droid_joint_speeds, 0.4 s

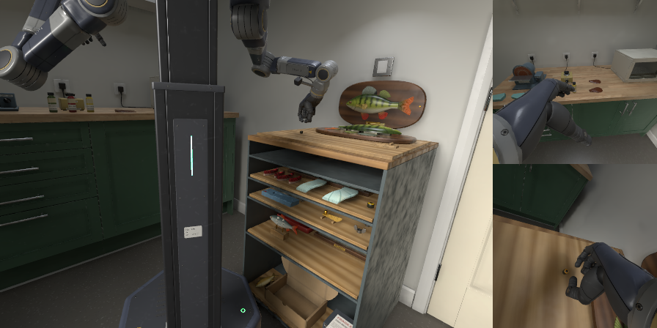R joints 35 72 105 104 -43 -108 -137, 194 -516 918, 0 0 -100, 100 -7 0, 11, tips 17 28 106, 18 65 108, 6 43 75, -10 40 66, -21 39 60. L joints 81 54 -33 135 61 -98 62, 400 319 1208, 51 -39 -76, -77 -61 -21, 96, tips 15 12 123, 21 -106 124, 4 -106 125, -13 -107 122, -28 -104 102. Torso joints 638. Base. Camera -754 39 1010, 92 -29 -26, -29 -96 4

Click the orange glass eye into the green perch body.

[0.01, 0.02, 0.08, -0.01, -0.02, 0.06, -0.07, 0.89, 0.000, 0.000, 0.000, 0.000, 0.000, 0.000, 0.000, 0.000, 0.000, 0.000, 0.000, 0.000, 0.000, 0.000, 0.000, 0.00, 0.01, 0.01, 0.00, 0.01, 0.00, 0.00, 0.00, 0.000, 0.000, 0.000, 0.000, 0.000, 0.000, 0.000, 0.000, 0.000, 0.000, 0.000, 0.000, 0.000, 0.000, 0.000, -0.002, 0.000, 0.000, 0.000]
